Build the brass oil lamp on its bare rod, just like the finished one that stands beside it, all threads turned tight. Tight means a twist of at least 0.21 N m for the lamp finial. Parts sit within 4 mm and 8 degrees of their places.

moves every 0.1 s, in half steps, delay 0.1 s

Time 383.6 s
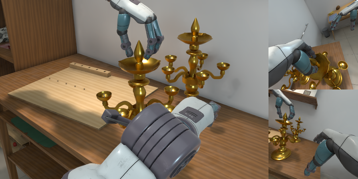C524 R524594389503586551564459565119t521486652i530630654m506630655e427631315 L502570471502600499403502523035t522470653i534414655m509414655e394514561

L504500499501400499500
L502498496504398499500
L500496494504410499500e554462421
L499498496503428500500e540456429
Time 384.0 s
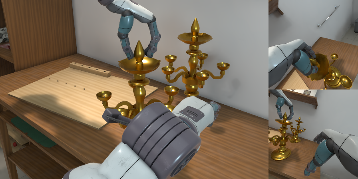C524 R524594390503586551564460565119t521486652i530630654m506630655e427631314 L502571472502600500409502458035t522470653i534414655m509414655e404516552

L500500500503454500500t500496500i500505500m500504500
L500502503503478500500t500495500i500507500m500505500
L501498501503494500500t500495500i500507500m500505500
Lt500496500i500507499m500505500
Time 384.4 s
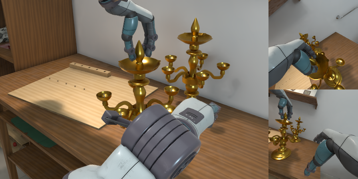C524 R524594389503586551564459565119t521486652i530630654m506630655e427631314 L502571471502600501429502429029t522467653i534418655m509417655e410511542

Lt500501500i500507500m500505500
Li500502500m500505500
Lt500493499i499504499m500502499
Lt501482495i498507497m500506497
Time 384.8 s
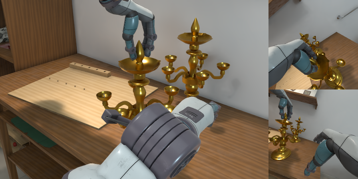C524 R524594389503586551564459565119t521486652i530630654m506630655e427631314 L502570471502600502430503429025t522467654i535423656m509421655e410511541

Lt502472491i498512495m499510495
Lt503472491i498513495m499511495
Lt503473491i498514495m499513495
hold
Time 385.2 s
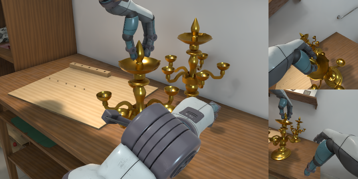C524 R524594389503586551564459565119t521486652i530630654m506630655e427631314 L502571471502600502430503429021t522464653i534423654m508421654e410511541

L499498501500510500500
L499498501500526500500e482502525
L499498501500552500500
L499498501499576501500e455520566
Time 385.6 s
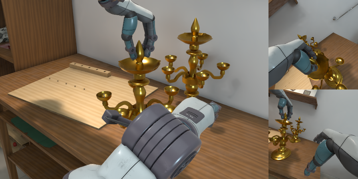C524 R524594389503586551564459565119t521486652i530630654m506630655e427631315 L502571471502600502422503438021t523464653i535424654m508422654e409511543

L500498503499592501500
L500498503497598500500e447544575
L500498503497598500500e453536561
L500498503497590500500
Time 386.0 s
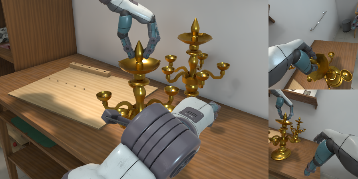C524 R524594389503586551564459565119t521486652i530630654m506630655e427631315 L502571471502600501400502496020t524464653i535424654m508422654e400517556

L500498503497584500500
L500498503497580500500t499473491e494556523
L501498501497578500500
L501498501497578500500e517550498
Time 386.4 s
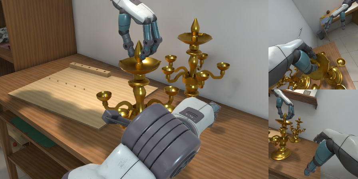C524 R524594389503586551564459565119t521486652i530630654m506630655e427631315 L502571471502600500414502551020t524463653i535423654m508422654e396526563

L503498503499578501500
L501498501499574501500e533544477
L501498501499568501500
L501498501499562501500
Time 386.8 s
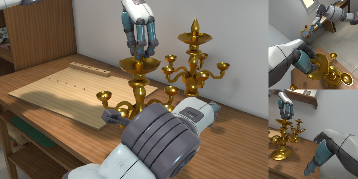C524 R524594389503586551564459565119t521486652i530630654m506630655e427631314 L502571471502600498451503587020t525463653i535423655m508423654e400536561

L503498500501560501500t496474491i497515495m500511495
L503498500501562501500e546518450
L501498499501564501500t493475491i497516495
L500498500501564501500
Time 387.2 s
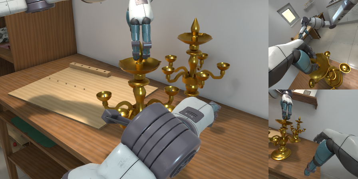C524 R524594389503586551564459565119t521486652i530630654m506630655e427631315 L502571471501600497490503599020t527463653i535422655m508423654e408542554

L500498500501564501500e549500436
L500498500501564501500
L501498499501562501500t491476492
L500498500501556501500
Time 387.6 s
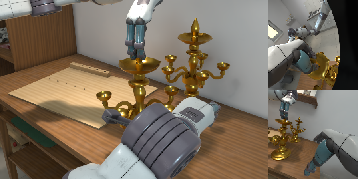C524 R524594389503586551564459565119t521486652i530630654m506630655e427631315 L502571471500600497532503595019t528462653i535421655m508424654e417543543

L500498500501546501500t488476492e534484446
L500498500501534501500
Lt486477491i497517494m501509496
L497498500503508500500
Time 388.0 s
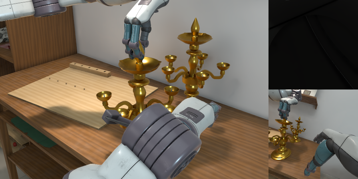C524 R524594389503586551564459565119t521486652i530630654m506630655e427631315 L503571471498600497556503583019t530462653i535421655m507424654e423542533

Lt485476491
hold
L499496501500504500500
hold
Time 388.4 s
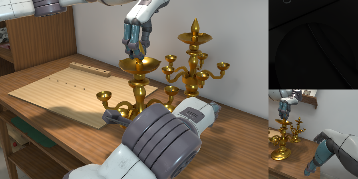C524 R524594389503586551564459565119t521486652i530630654m506630655e427631315 L503571471498600498556502583019t526462653i535421655m507425653e424541532

Lt487476491
Lt494479493i497516495m501507497
Lt494490497i498507498m501503499
Lt501500500i499500500m500499500
Lt500501500i500499500
L496498501m500499500
